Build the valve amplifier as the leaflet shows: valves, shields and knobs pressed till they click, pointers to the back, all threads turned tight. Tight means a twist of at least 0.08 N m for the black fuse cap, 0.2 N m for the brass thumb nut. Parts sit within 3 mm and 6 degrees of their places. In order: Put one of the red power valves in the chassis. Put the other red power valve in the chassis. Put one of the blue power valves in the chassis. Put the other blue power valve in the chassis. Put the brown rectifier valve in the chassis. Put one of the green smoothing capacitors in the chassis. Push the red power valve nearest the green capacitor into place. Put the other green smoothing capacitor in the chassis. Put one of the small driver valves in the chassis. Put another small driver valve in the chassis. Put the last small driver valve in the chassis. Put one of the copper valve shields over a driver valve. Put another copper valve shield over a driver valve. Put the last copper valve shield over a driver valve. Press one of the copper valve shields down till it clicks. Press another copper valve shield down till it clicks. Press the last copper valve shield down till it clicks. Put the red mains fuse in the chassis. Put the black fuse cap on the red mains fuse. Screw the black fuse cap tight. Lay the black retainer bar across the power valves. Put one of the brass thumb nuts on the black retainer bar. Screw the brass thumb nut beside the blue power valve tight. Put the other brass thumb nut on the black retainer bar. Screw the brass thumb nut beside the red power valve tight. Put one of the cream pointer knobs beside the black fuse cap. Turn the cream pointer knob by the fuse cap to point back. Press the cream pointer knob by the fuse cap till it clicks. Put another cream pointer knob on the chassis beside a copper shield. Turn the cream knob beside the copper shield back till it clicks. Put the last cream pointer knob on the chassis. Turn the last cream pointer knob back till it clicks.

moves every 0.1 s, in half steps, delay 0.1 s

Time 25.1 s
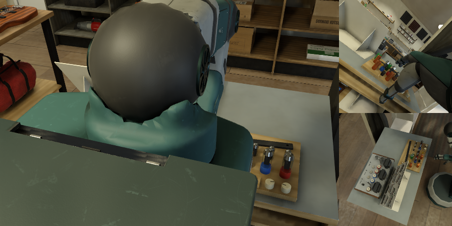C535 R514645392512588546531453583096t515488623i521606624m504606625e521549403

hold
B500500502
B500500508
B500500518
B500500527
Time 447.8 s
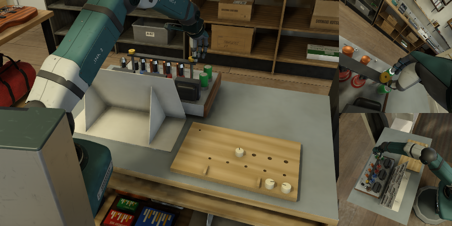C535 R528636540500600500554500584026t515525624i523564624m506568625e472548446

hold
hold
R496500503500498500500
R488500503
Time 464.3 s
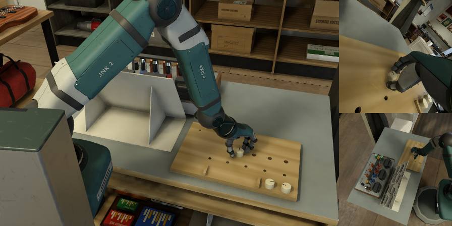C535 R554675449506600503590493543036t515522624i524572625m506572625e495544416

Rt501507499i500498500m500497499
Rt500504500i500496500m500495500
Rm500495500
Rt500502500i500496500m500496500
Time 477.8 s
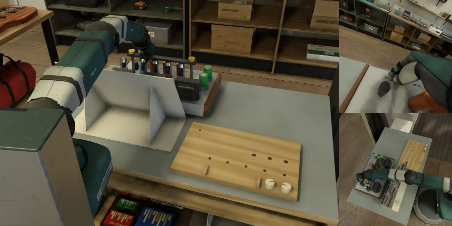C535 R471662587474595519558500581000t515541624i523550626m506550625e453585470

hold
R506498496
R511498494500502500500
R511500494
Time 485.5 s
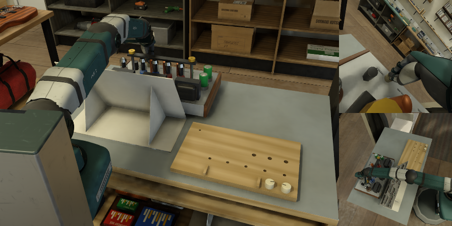C535 R478660584502600508523492597000t514543624i523549625m506549625e454585470

R503518504
R504496502t502514495
R505456498t502505498i500501500m500501499
R507412490t501490500i502515502m501514500
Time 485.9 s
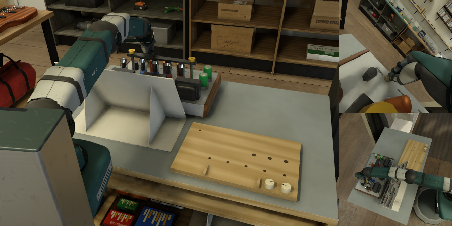C535 R478659584502600506523494597000t515543624i523549625m506549625e454584469

R515392472501502498500t500479501i501519500m501519501
R525398456499502497500t500479501i500515499m501519501
R537416440497504496500i499511499
R545430426497504496500m500505500
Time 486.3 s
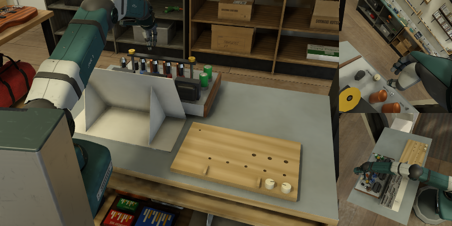C535 R482638578503600507524493597029t515525624i524567625m507569625e455566464

R554446417498506495500
R563460412498506495500
R568474410496508494500
R573484410495508496500
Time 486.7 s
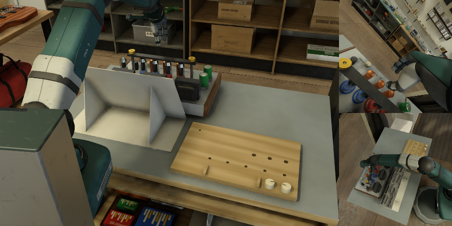C535 R494627560507600506528492596036t515522624i523572625m507572625e457546452

R577492410495510496500
R577496410495510496500
R575500409495510496500
R575504409496510494500
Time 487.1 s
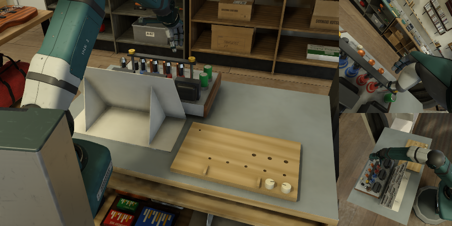C535 R509625541511599503534493594036t515521624i523572625m507572625e461536441

R575508409496510494500
R573512408495512496500
R570514407495512496500
R566516405495512496500
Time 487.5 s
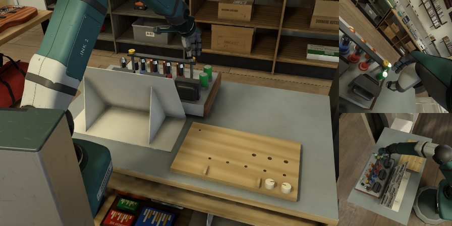C535 R524627522515599500542494591036t515521624i523572625m507572625e465531433

R562518401495512496500
R558520399495512496500
R554520397495512496500
R551520396495512496500
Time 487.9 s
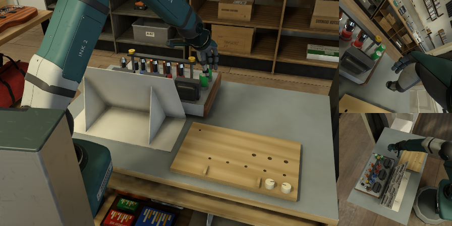C535 R537631501518598496550495587036t515521624i523572625m507572625e468528425

R547520394495512496500
R545522393495514496500
R542522391495514497500
R540522391495514497500
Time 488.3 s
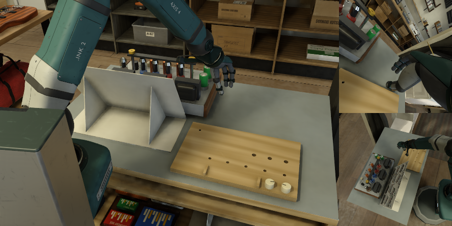C535 R546636479520597491558495581036t515521624i523572625m507572625e471526418

R536522389495514497500
R536524389495516497500
R536524389495516497500
R538524390493516497500
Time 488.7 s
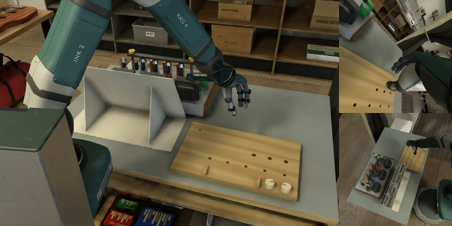C535 R553640456521597485567497574036t515521624i523572625m507572625e474525411

R540526391493516497500
R540528391495516497500
R542530391495516497500
R544530395495516497500
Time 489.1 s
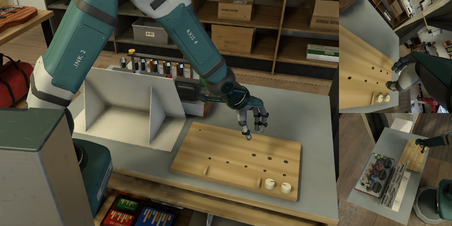C535 R561646433521596479575499566036t515521624i523572625m507572625e479526405

R543534408494514499500
R537538425495512497500
R524538454
R510534478
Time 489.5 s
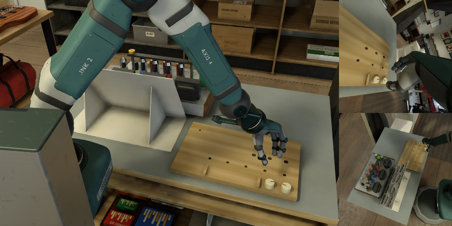C535 R569654416519595474581500559036t515521624i523572625m507572625e487530399

R501524494
R499512497500500500500
hold
hold
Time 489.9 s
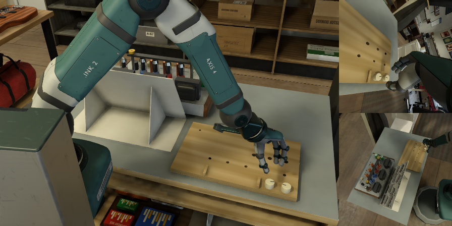C535 R569658415519594473581500558036t515521624i523572625m507572625e491533399

hold
R500512500
R500528500
R502552501
R502568501
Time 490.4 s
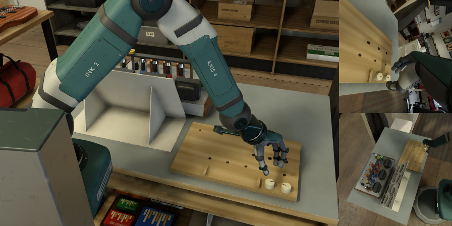C535 R569660415520594473581500558036t515521624i523572625m507572625e492535399

R500566500
R500552500
R500530500500500500500
R500512500
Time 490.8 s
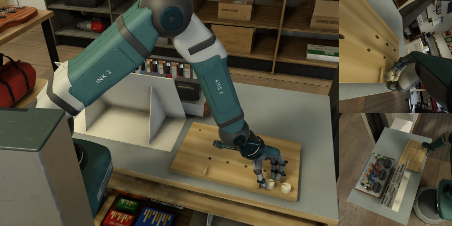C535 R570674415519594473581500558036t515521624i523572625m507572625e500544401

hold
hold
Rt500506500i500494500m500494500
Rt500501500i500499500m500499500
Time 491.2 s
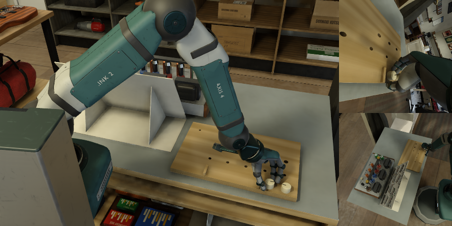C535 R570675415519594473581500558035t515522624i523572625m507572625e501545401

Rt500506499i500497499m500497499
Rt501512498i500495499m500495498
Rt501516497i499493499m499492498
Rt500499501i500498501m500497501
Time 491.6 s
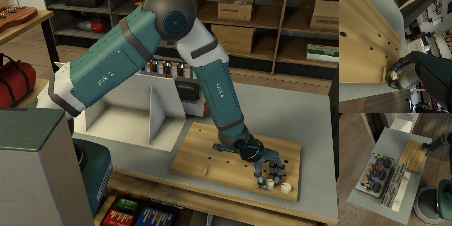C535 R570675415519594473581500558021t516531623i524567625m507567624e501545401

Rt500498500i500501500m500501500
Rt500504499i500498499m500498499
Rt501513496i500495498m500496498
hold
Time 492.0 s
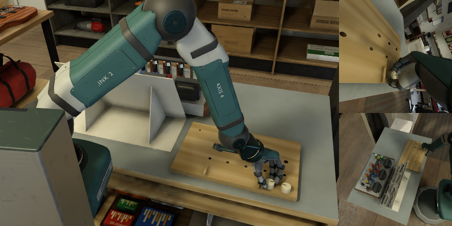C535 R570675415519594473581500558021t516530623i523566625m506566624e501545401

Rt501512497i499494499m500494498
Rt501511497
hold
Ri499493498m500493498
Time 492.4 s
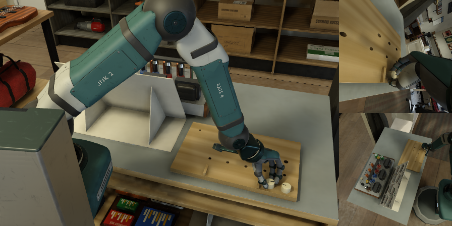C535 R570675415519594473581500558019t516532623i524566625m506566624e501545401

hold
R500498500
R498484504
R497466512500498500500
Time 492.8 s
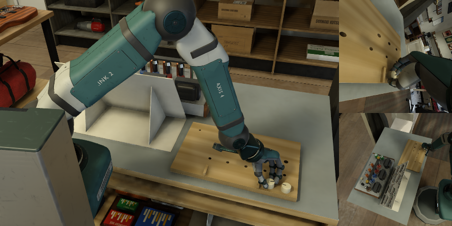C535 R570675415519594473581500558019t516532623i524565625m507565624e501545401

R490448540500492500500
R483438569500486500500
R480442590500480500500
R482450600500478500500
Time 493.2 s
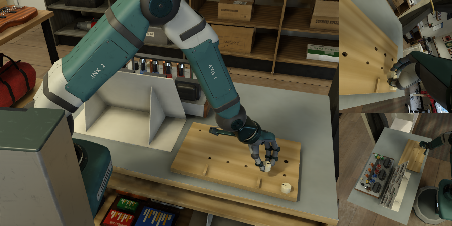C535 R567664425521594475577500564019t516532623i524565625m507565624e494538404

R486458606500478500500
R488464611500480500500
R490468612502480501500
R491470615502480501500
